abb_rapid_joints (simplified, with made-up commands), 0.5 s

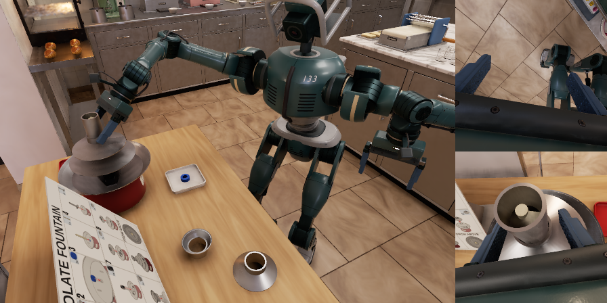R joints 125 52 -121 88 -109 56 57, 647 -363 243, 74 -18 -65, -24 -97 0, 76. L joints 147 93 -124 133 -76 108 -137, 279 359 151, 0 0 -100, 0 -100 0, 110. Torso joints 291. Base. Camera 1003 349 668, -66 -47 -58, -56 83 -2
T_ROB_R: MoveAbsJ [125.2,51.6,-121.0,88.0,-108.9,55.7,57.3], v10, fine, tool0;
T_ROB_R: g_MoveTo 76.2;
T_ROB_L: MoveAbsJ [147.0,93.2,-124.1,133.3,-75.9,108.1,-136.7], v10, fine, tool0;
T_ROB_L: g_MoveTo 110.0;
Set_torso [291.4];
Set_base [0.0,0.0,0.0];

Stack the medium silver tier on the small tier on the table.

T_ROB_R: g_MoveTo 64.2;
